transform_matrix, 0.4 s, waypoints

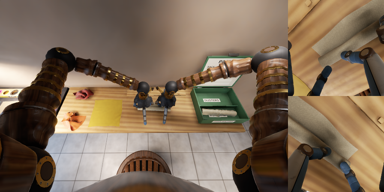R 555 -171 50, 8 0 -100, -11 -99 -1, 40, tips 0 -30 179, 146 0 158, 0 30 179, -146 0 157. L 545 5 60, 9 0 -100, 11 -99 1, 40, tips 0 30 179, 143 0 160, 0 -30 178, -145 0 159. Base. Head 0 56. Camera 109 -1 871, 55 0 -83, 0 -100 0
right matrix: 0.990 -0.112 0.085 0.555 -0.113 -0.994 0.004 -0.171 0.084 -0.013 -0.996 0.050; gripper: 0.040; thumb: 0.000 -0.030 0.179; index: 0.146 0.000 0.158; middle: 0.000 0.030 0.179; ring: -0.146 0.000 0.157
left matrix: 0.990 0.109 0.094 0.545 0.109 -0.994 0.003 0.005 0.094 0.008 -0.996 0.060; gripper: 0.040; thumb: 0.000 0.030 0.179; index: 0.143 0.000 0.160; middle: 0.000 -0.030 0.178; ring: -0.145 0.000 0.159
base: 0.000 0.000 0.000
head: -0.001 0.978

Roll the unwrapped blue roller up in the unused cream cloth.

right matrix: 0.990 -0.113 0.082 0.554 -0.113 -0.994 -0.002 -0.170 0.081 -0.007 -0.997 0.049; gripper: 0.043; thumb: 0.000 -0.033 0.180; index: 0.146 0.000 0.157; ring: -0.146 0.000 0.158
left matrix: 0.990 0.111 0.090 0.536 0.111 -0.994 0.003 0.006 0.090 0.007 -0.996 0.051; gripper: 0.039; thumb: 0.000 0.029 0.179; index: 0.147 0.000 0.156; middle: 0.000 -0.029 0.178; ring: -0.147 0.000 0.157
